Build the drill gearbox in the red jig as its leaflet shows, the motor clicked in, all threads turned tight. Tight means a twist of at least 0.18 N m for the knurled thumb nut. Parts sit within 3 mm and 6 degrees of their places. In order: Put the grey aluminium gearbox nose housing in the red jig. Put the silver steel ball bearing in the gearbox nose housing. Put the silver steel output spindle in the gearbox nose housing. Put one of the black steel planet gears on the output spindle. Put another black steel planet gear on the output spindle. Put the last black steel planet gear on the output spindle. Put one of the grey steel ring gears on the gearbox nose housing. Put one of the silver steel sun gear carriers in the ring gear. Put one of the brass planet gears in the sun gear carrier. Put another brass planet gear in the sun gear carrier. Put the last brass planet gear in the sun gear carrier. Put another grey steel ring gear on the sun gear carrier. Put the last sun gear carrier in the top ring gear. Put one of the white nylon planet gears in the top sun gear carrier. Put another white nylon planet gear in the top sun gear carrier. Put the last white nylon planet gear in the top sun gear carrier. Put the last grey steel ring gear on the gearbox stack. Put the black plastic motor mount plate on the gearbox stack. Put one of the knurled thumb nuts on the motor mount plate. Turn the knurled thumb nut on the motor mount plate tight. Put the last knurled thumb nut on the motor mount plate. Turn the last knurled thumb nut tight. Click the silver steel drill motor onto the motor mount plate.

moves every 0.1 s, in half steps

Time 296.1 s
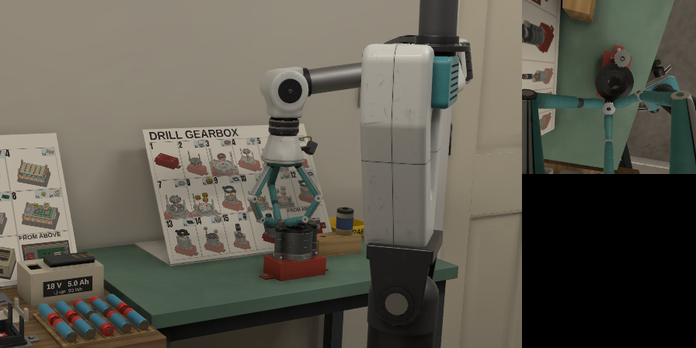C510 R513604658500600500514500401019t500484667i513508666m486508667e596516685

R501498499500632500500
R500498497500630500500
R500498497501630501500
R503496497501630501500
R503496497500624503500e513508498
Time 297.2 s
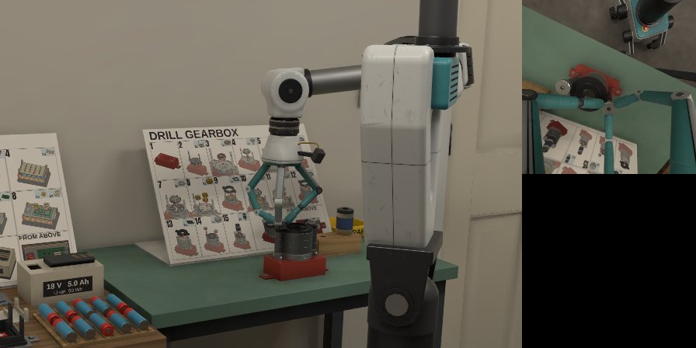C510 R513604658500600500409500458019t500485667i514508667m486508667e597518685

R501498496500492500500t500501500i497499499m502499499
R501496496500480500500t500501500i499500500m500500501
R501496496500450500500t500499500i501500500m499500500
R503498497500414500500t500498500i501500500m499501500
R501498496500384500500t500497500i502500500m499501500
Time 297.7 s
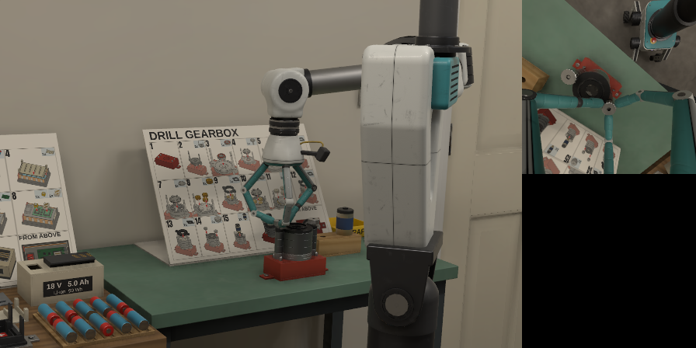C510 R513604658500600500429500430022t500483667i515509667m484509668e596518685

R500498497500370500500i502501500m498502500
R500498497501364501500
R500498497501362501500t500499500i502501500
R500496497501362501500t500499500
R503496497501362499500t500499500
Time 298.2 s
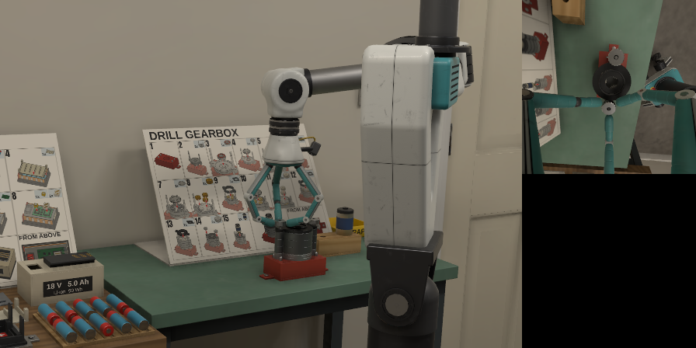C510 R513604658500600500522500402028t500480668i517510667m482510668e596518685

R503498497501362499500
R500498497500362500500
R500498497500364500500
R500498497500364500500
R500496497500362500500
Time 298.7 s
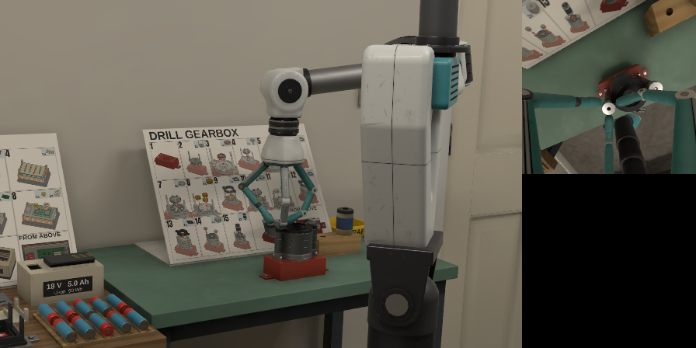C510 R513604658500600500595500467028t500480668i518510667m482510668e596517685

R501498496500362500500
R503498497500362500500
R503496497500362500500
R501496499500362500500
R500498497500362500500
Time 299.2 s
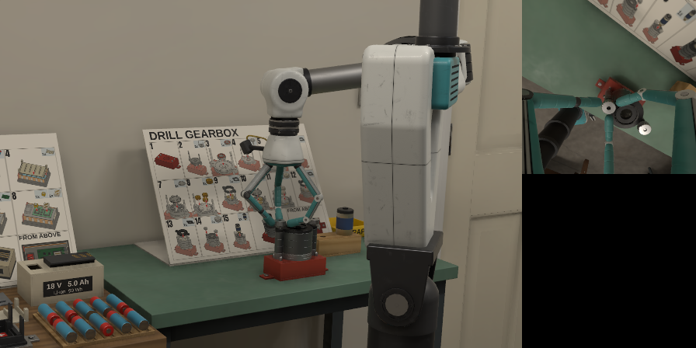C510 R513604658500600500577500564028t500480668i518510667m482510668e596517685

R500498497500364500500
R500498497500364500500
R501498496500362500500
R501496496500362500500
R501496496500362500500
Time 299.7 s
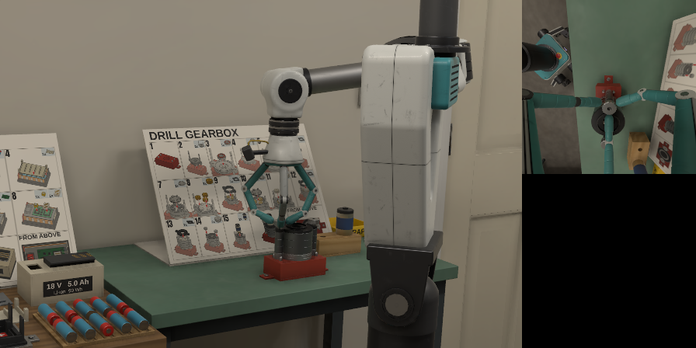C510 R513604658500600500485500599028t500480668i518510667m482510668e596516685

R501498499500362500500
R501498499500362500500
R501498499500362500500
R501498496500364500500
R501498496500364500500e506508500
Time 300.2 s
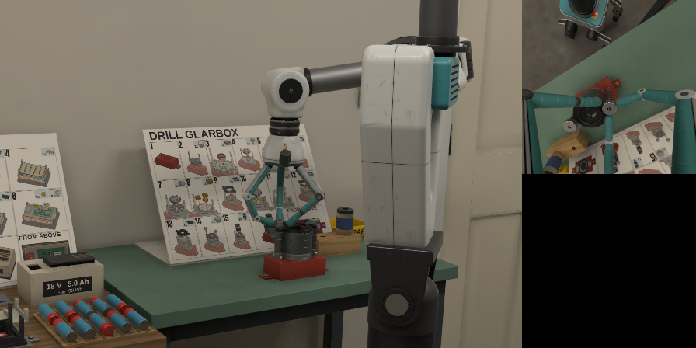C510 R513604658500600500408500539028t500480668i518510667m482510668e596515685

R500498497500388500500
R500496497500430500500
Re504510498
hold
hold
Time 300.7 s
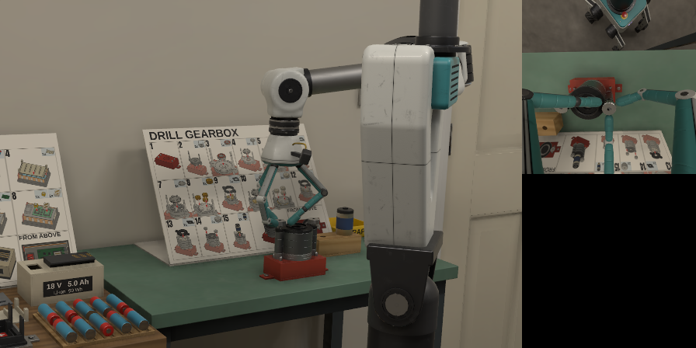C510 R513604658500600500400500500028t500480668i518510667m482510668e596517685

hold
hold
R501498499500546500500t500503500i498499500m503498500
R501498499500592500500t500501499m502499499
R501498499500626500500t500504498i495497498m505497498
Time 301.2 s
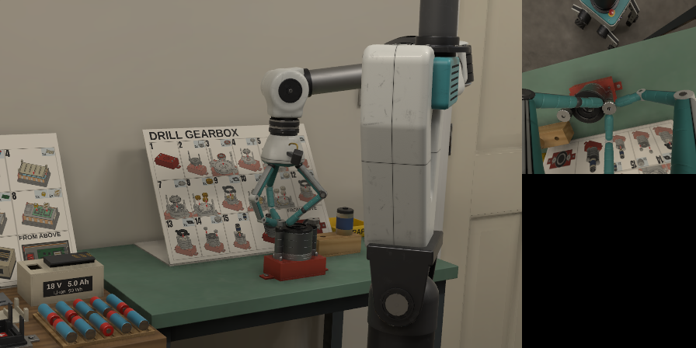C510 R513604658500600500405500531024t500482667i516509667m484509667e596517685

R501498496500636500500t500503500i497498500m503498500
R501498496500640500500t500503500i497499499m503498499
R500496497500640500500t500504498i494498497m505497497
R501498499500640500500t500507496i491496495m508495495
R501498499500640500500t500506496i491497495
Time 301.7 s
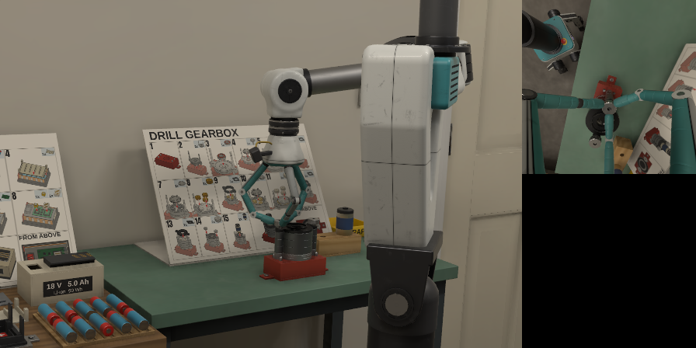C510 R513604658500600500478500597019t500485666i515507666m487508666e596517685

R501496499501640501500t500507497i490496496m509494496
R503496497500640500500e508504500
R503496497500640500500
R503496497500640500500i490497495
R503498497500640500500t500506497i491498496m508495496
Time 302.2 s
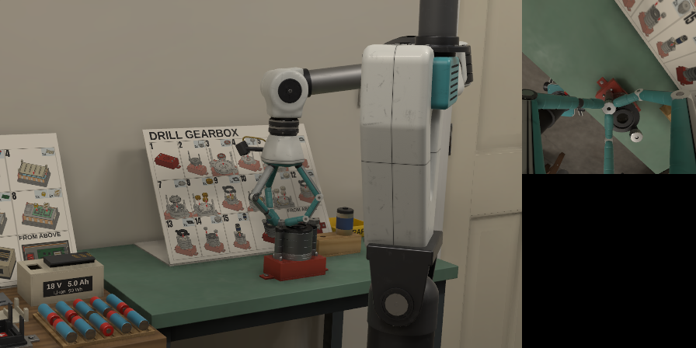C510 R513604658500600500573500569018t500485666i514507667m487508667e596517685

R503498497500640500500t500505497i492499496m507496496
R503498497500640500500i492499497m506496497
R503496497501642501500t500505498i493499497m506497497
R503496497501642501500
R501496496501640501500
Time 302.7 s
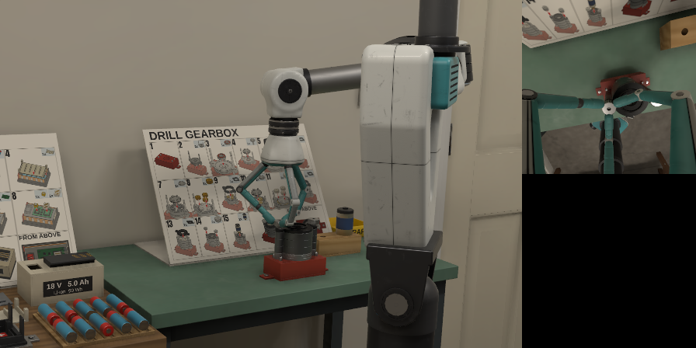C510 R513604658500600500596500471018t500485667i514507667m486508667e596517685

R501496496500640500500
R501496496500640500500
R503496497500640500500t500504498m506497497e508504500
R501496496501640501500i494499497
R501496496501640501500m505497497
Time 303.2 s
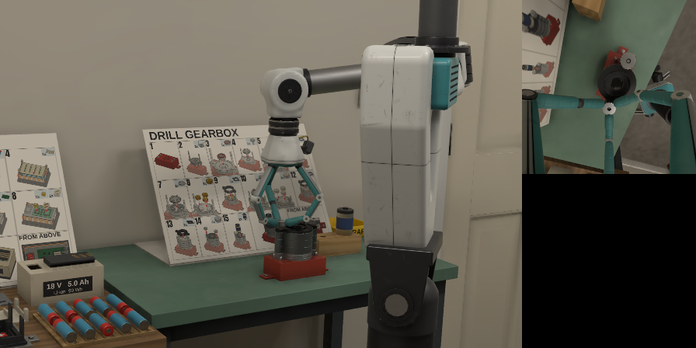C510 R513604658500600500524500403019t500485667i514507667m486508667e596517685

R501496496500640500500t500503498
R501496496500640500500i494500497
R500496497500640500500m506497497
R500496497501640501500t500504498i494499497m507496497
R500496497501634501500i493499497m507496496
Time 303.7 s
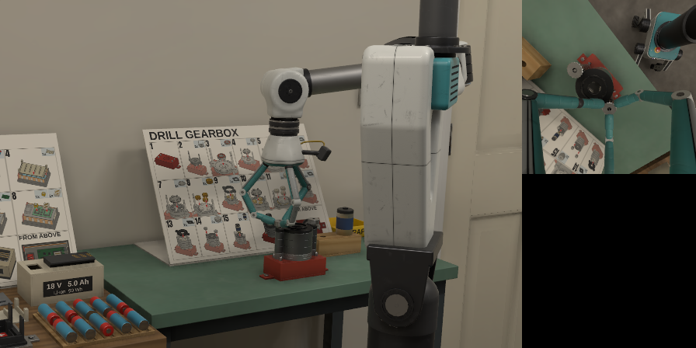C510 R513604658500600500428500430019t500485666i514508667m486508667e596517685

R500496497500594500500t500505498
R500496497500550500500
Rt500503498i494499497m506497497
Rt500502499i495500498m504497498
Ri496500498m504498498
Rt500502499m504497498
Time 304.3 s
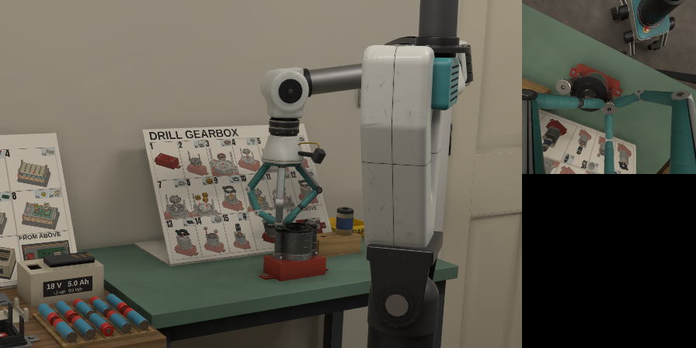C510 R513604658500600500410500456019t500485667i514508667m486508667e596517685

R500496497500492500500t500501499i498500499m502499499
R500498497500480500500t500500499i499500500m501500500
R500498497500452500500t500499500i501500500m499501500
R500498497500414500500t500499500i502501500m499501500
R501498496500384500500t500498500i502501500m498501500e508502500
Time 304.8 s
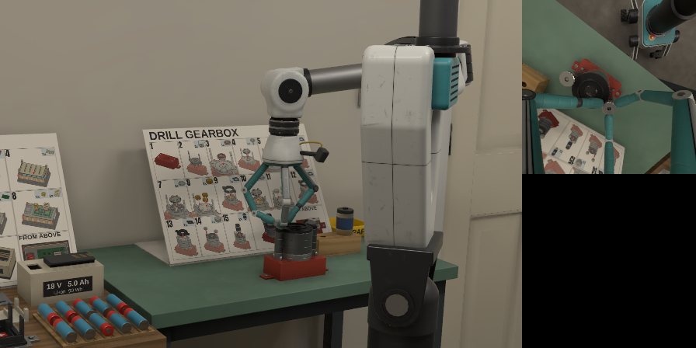C510 R513604658500600500424500435022t500483667i515509667m485509668e596517685

R503498497500370500500t500498500i502501500m498501500
R503498497500364500500
R503498497500364500500t500499500i501501500m499501500
R500498497501362499500t500499500
R500498497501362501500
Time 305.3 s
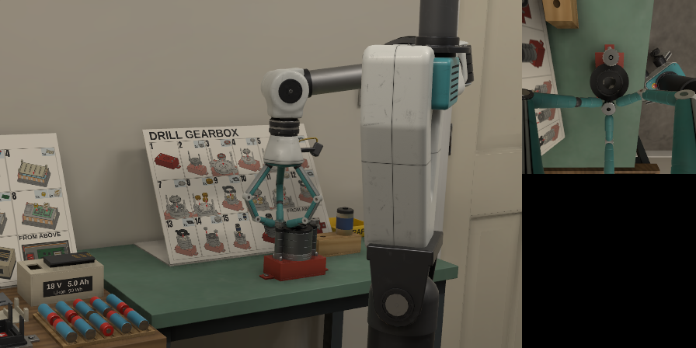C510 R513604658500600500513500401027t500481667i517510668m483510668e596517685

R500498497500362500500
R503498497500364500500
R500496497500364500500
R500496497500362500500e508502500
R501498496500362500500
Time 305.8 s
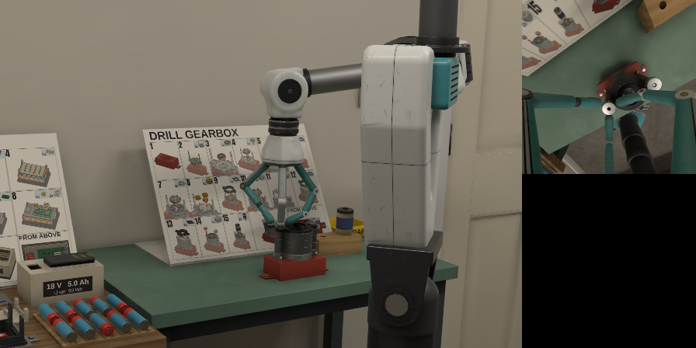C510 R513604658500600500591500459027t500480667i517510668m483510668e596517685

R503498497501362501500
R503498497501364501500
R503498497500364500500
R500496497500362500500
R500496497500362500500
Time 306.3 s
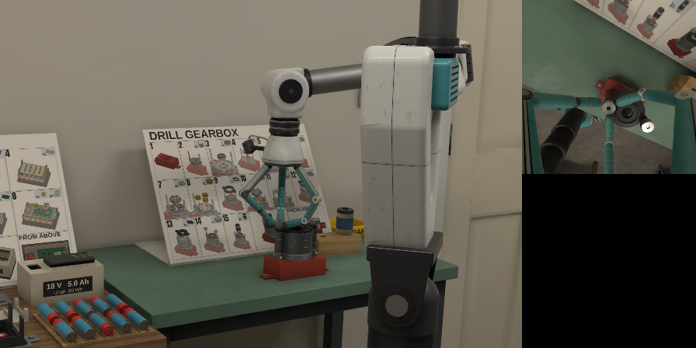C510 R513604658500600500582500557027t500480667i517510668m483510668e596517685

R500498497500362500500
R500498497500364500500
R500498497500364500500
R503498497500362500500e507504498
R503498497500362500500
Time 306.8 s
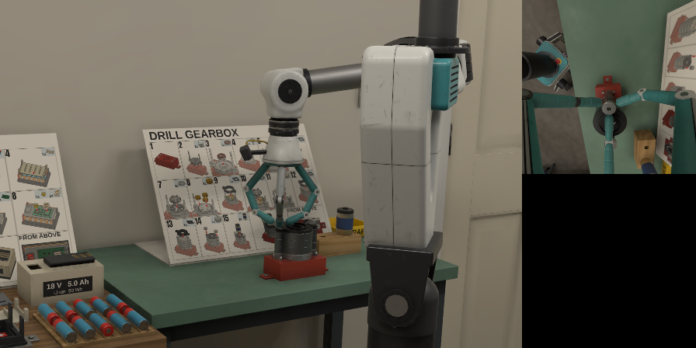C510 R513604658500600500495500600027t500480667i517510668m483510668e596517685

R503496497500362500500
R500496497500364500500
R500496497500362500500
R500498497500362500500
R503498497500362500500
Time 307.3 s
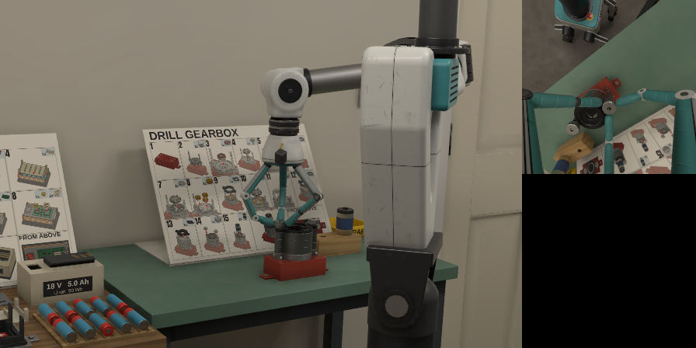C510 R513604658500600500412500547027t500480667i517510668m483510668e596517685

R500498497500388500500
R500498497500432500500
R500498497500470500500
hold
hold
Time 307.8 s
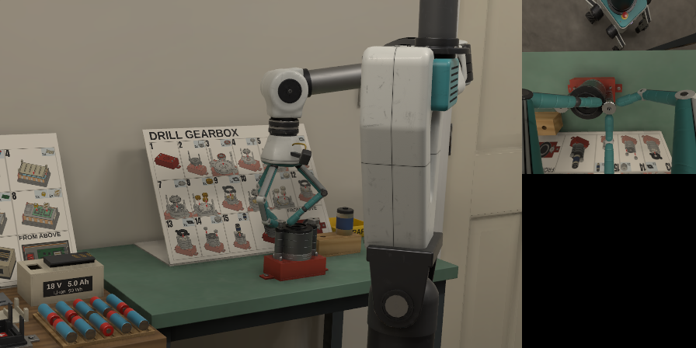C510 R513604658500600500400500499027t500480667i517510668m483510668e596517685

hold
R501498496501544501500t500502501i498499500m502498500
R501498496501588501500t500501500i498499499m502499499
R503498497500618500500t500504498i495497497m505497497
R501496499500628500500t500503500i497498500m502499500e506504500
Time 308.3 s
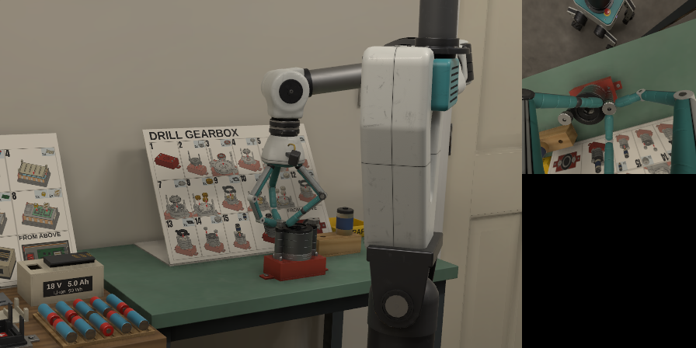C510 R513604658500600500407500537023t500482667i515509667m485509667e596517685

R501498499500630500500t500503499i497498499m503498499
R500498497500630500500t500504498i494497497m505496497
R501498496500630500500t500507495i492496495m508494495
R501498496500632500500t500506496
R500496497500632500500t500507497i491496496m508495496
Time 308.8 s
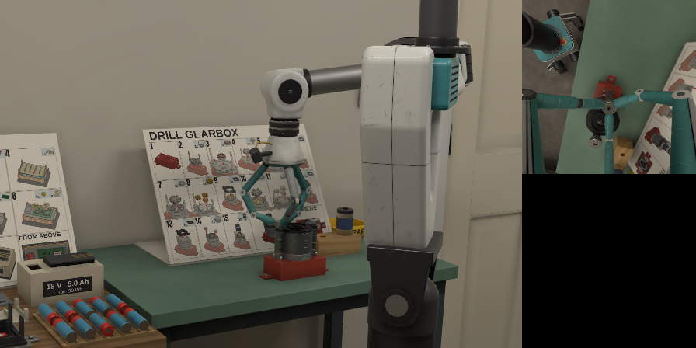C510 R513604658500600500478500598018t500485665i514507666m487508666e596517685

R500496497500632500500
R500496497500632500500
R500496497501630501500
R501496499501630501500
R501496499500630500500e508502500
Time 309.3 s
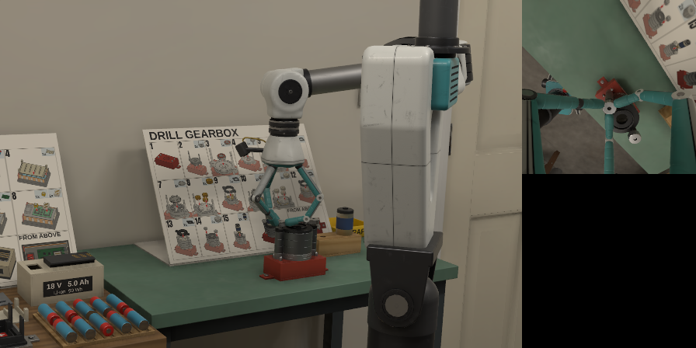C510 R513604658500600500568500573018t500485666i514507666m487508666e596517685

R501496499500632500500
R501496499500632500500
R501496499500632500500
R501496499500632500500
R501496499500632500500
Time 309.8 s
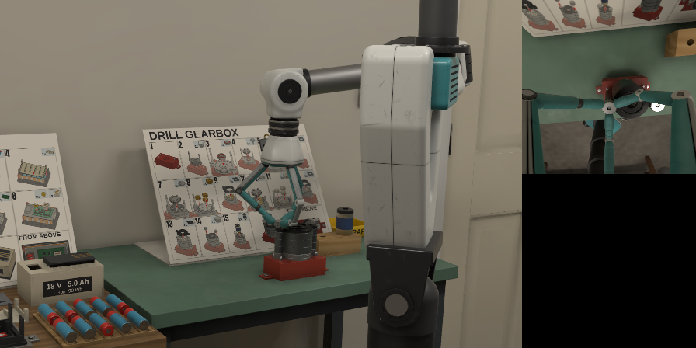C510 R513604658500600500599500484018t500485666i514508666m487508666e596517685

R503496497500630500500
R503496497500630500500
R503496497500630500500
R503496497500632500500e510502498
R503496497501632501500
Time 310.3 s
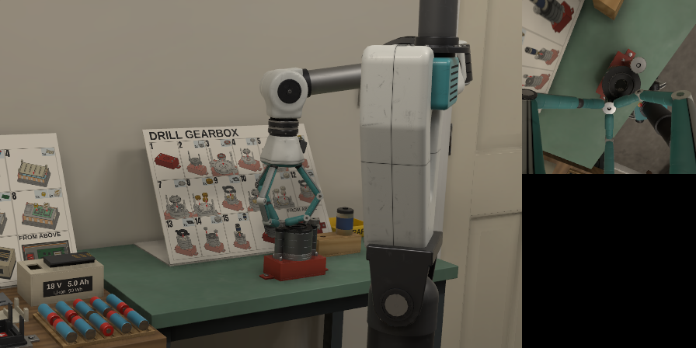C510 R513604658500600500543500409018t500485666i514508666m487508666e596517685

R503496497501632501500
R503496497500632500500
R503496497500632500500
R503496497500630500500
R503496497500630500500
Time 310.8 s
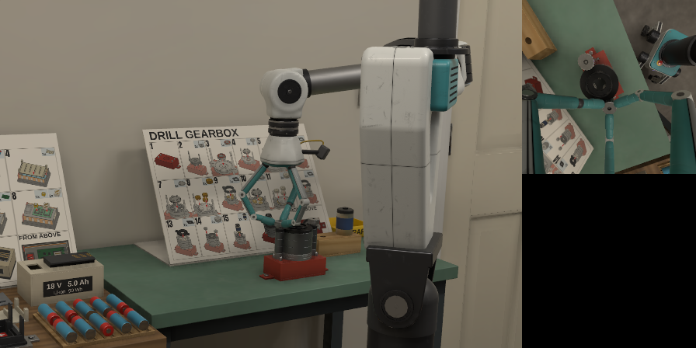C510 R513604658500600500449500414018t500485666i514508667m487509666e596517685

R501496496500624500500t500505497i492495496m508495496
R501496496501588501500
R501496496501546501500
Rt500503499i495497498m505497498
R503496497500504500500
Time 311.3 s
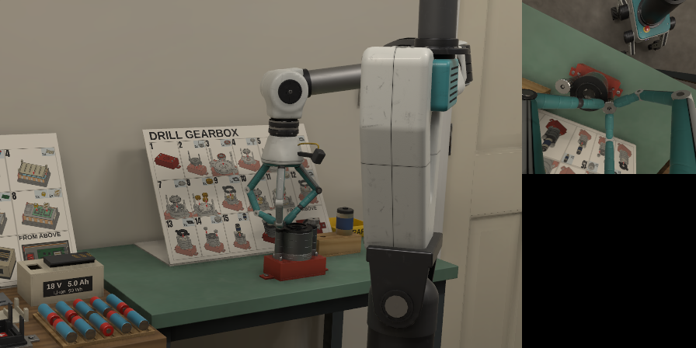C510 R513604658500600500410500456018t500485666i514507667m487508667e596517685

hold
Rm505497497
R501496496500492500500t500502499i497499499m503498499
R501498496500480500500t500499500i499500500m500499500
R501498496500452500500i501500500m499500500
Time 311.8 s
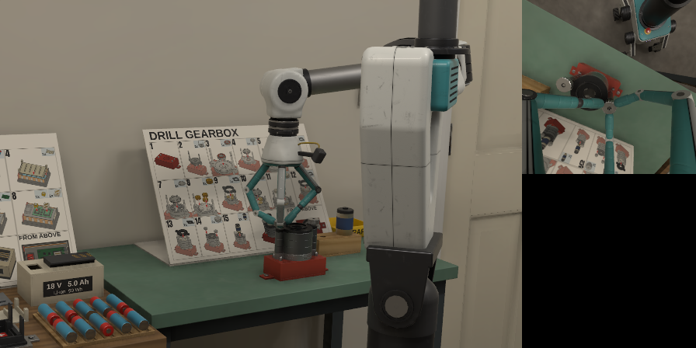C510 R513604658500600500413500450020t500484667i515508667m486509667e596517685

R501498496500414500500t500498500i502500500m499501500
R503498497500384500500t500498500i502501500m499502500
R501498499500368500500t500497500i502501500m498502500
R500496497500364500500t500499500
R500498497500364500500t500499500
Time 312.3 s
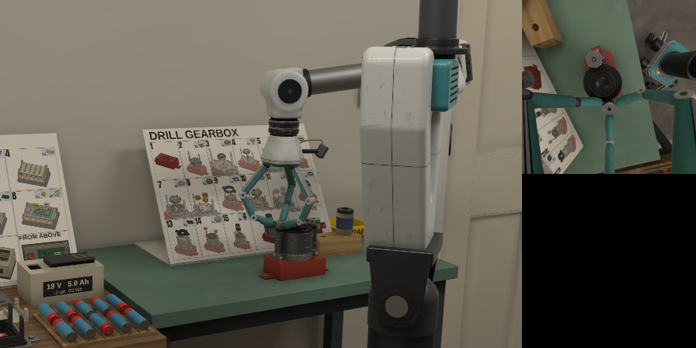C510 R513604658500600500482500402026t500481667i518509668m483511668e596517685

R500498497500364500500i500501500m499500500
R500498497500362500500
R500496497500362500500m499499500
R501498496500362500500t500499501
R503498497500362500500e510500498
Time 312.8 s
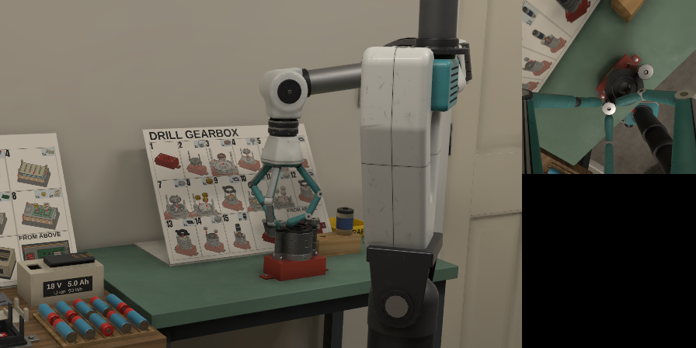C510 R513604658501600500574500433027t500480667i517510668m482510668e595516685

R501498499499362501500
R501496499499362501500
R500496497500364500500
R501498496501364501500
R501498496501362501500
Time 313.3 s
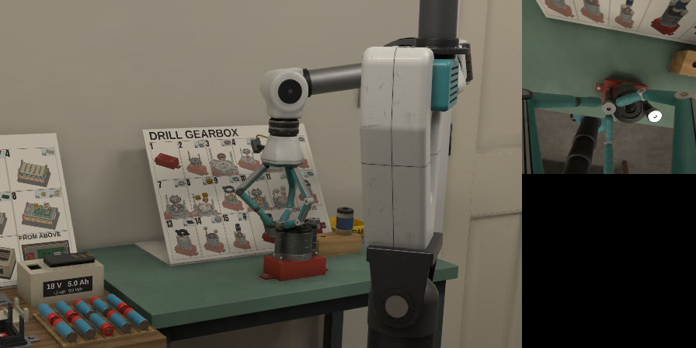C510 R513604658500600500596500528028t500479668i517510668m482510668e596516685

R501498499500362500500
R501496499500362500500
R500498497500362500500
R500498497500362500500e508504500
R501498496500362500500
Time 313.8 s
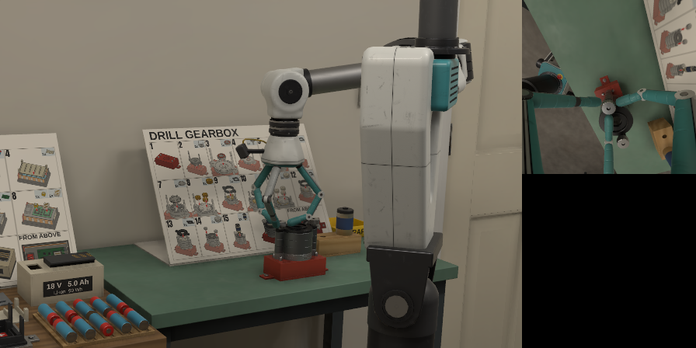C510 R513604658500600500525500597028t500479668i517510668m482510668e596516685

R501496496500364500500
R501498496500364500500
R500498497500362500500
R501498499500362500500
R501498499500362500500
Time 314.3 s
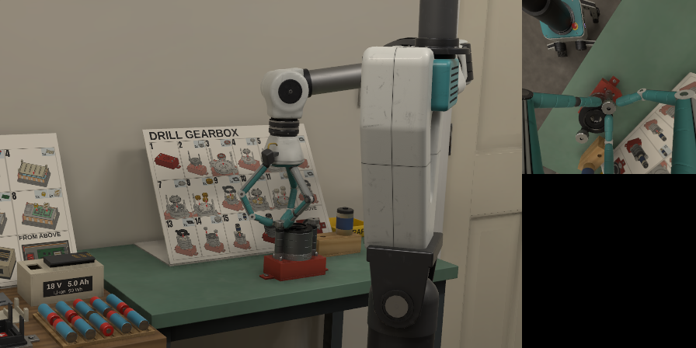C510 R513604658500600500431500572028t500479668i517510668m482510668e596517685

R503498497500362500500
R501496496500362500500
R500496497501388501500
R500498497501430501500
hold
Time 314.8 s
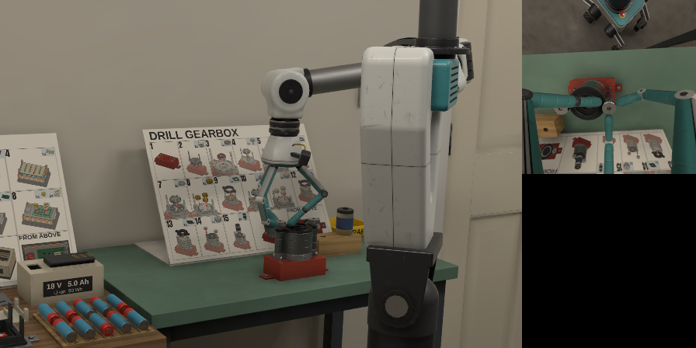C510 R513604658499600500400499500028t500479668i517510668m482510668e596516685

hold
hold
hold
R501496496500544500500t500503500i497499500m503499500
R501496496500588500500t500502499i498499499m502499499
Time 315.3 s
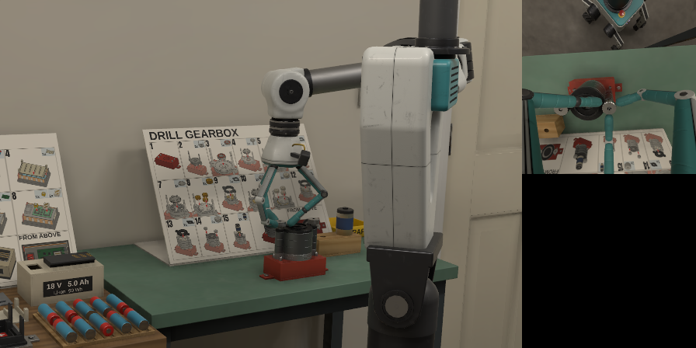C510 R513604658499600500401499511025t500481668i516509668m484509668e596516685

R501498496500618500500t500504498i495497498m505497498
R501498499500628500500t500501500i500499500m500499500e504504498
R501498499500630500500t500503499i497498499m503498499
R501496499500632500500t500506497i493497497m506496497
R501498499500632500500t500508496i490496495m509495495
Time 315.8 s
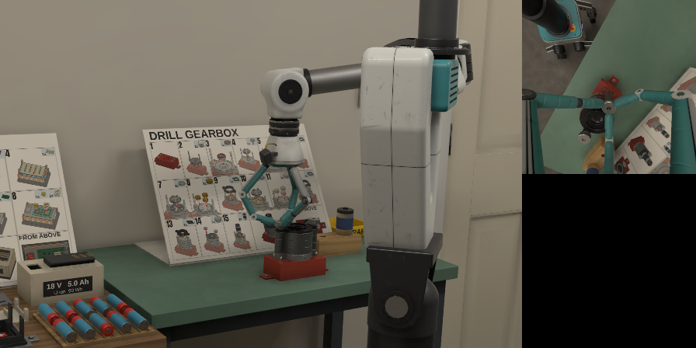C510 R513604658500600500451500587019t500484666i514507667m487508666e596517685

R501498496500632500500
R501496496500630500500t500506497m507495496
R500496497500630500500
R500496497500630500500i492495495
R500496497501632501500
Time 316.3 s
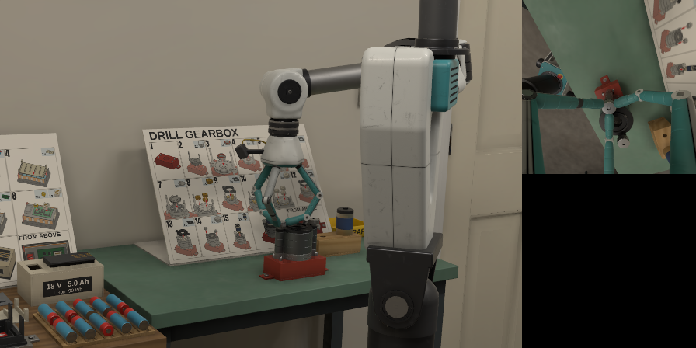C510 R513604658501600500544500590018t500484666i514507667m487508666e596516685

R500496497501632501500
R500496497501632501500
R500496497500630500500e508502500
R501496496500630500500
R500496497500632500500
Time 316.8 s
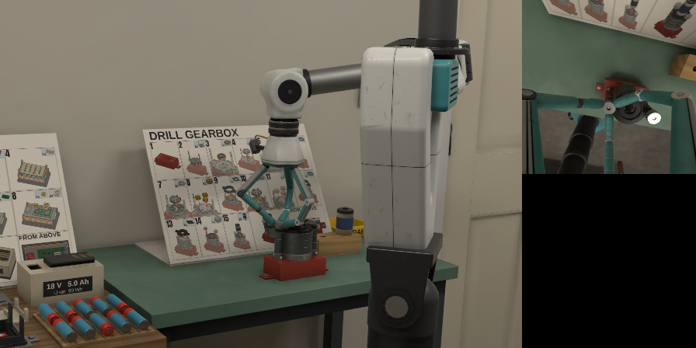C510 R513604658500600500599500514018t500484666i514507667m487508666e596517685

R501496499501632501500
R501496499501632501500
R501496499500630500500
R501496499500630500500
R501496499500632500500
